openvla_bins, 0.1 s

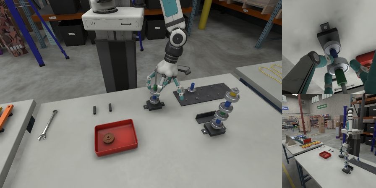R 97 -25 732, -23 82 52, -81 14 -58, 56, tips 0 1 141, 110 -36 130, 33 42 148, -32 42 148, -111 -36 129. Base. Camera 575, -1 -74 -67

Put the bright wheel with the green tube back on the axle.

128 128 128 128 128 128 102 128 131 126 128 128 128 129 129 128 128 129 128 128 128 128 128 128 128
